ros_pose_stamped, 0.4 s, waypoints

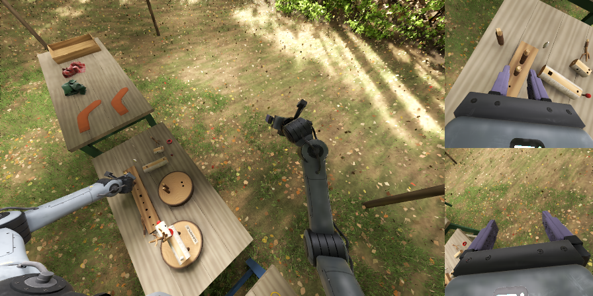R 732 -100 1239, 75 16 -64, 10 -99 -13, 94. L 330 653 901, 22 61 -76, 94 -34 0, 38. Base. Head 17 60. Camera 224 19 1766, 48 14 -87, 29 -96 0
right_pose: {position: {x: 0.7320, y: -0.1004, z: 1.2386}, orientation: {x: -0.905, y: -0.021, z: -0.417, w: 0.079}}
right_gripper: {position: 0.0940}
left_pose: {position: {x: 0.3300, y: 0.6527, z: 0.9015}, orientation: {x: -0.768, y: -0.541, z: -0.280, w: 0.198}}
left_gripper: {position: 0.0385}
base: {forward: 0.0000, left: 0.0000, turn_left: 0.000}
head: {pan: 0.290, tilt: 1.045}

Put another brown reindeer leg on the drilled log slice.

right_pose: {position: {x: 0.7321, y: -0.1004, z: 1.2388}, orientation: {x: -0.905, y: -0.021, z: -0.417, w: 0.079}}
left_pose: {position: {x: 0.3404, y: 0.6771, z: 0.8382}, orientation: {x: -0.768, y: -0.540, z: -0.281, w: 0.198}}
